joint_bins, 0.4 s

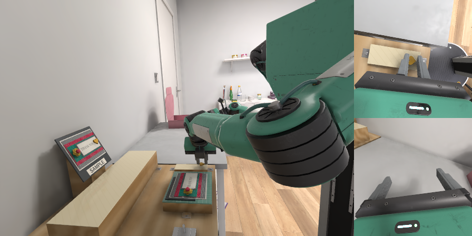R joints -33 -7 60 128 79 -50 101, 288 -540 105, 94 -17 -28, -5 -92 38, 110. L joints 64 10 -95 96 -102 55 -27, 412 -172 38, -19 -49 -85, -93 37 0, 19. Torso joints 677. Base. Camera 631 518 354, -18 -97 -19, -98 20 -7

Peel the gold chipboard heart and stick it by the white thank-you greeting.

128 128 128 128 128 128 128 255 140 142 139 140 144 139 123 40 128 128 128 128
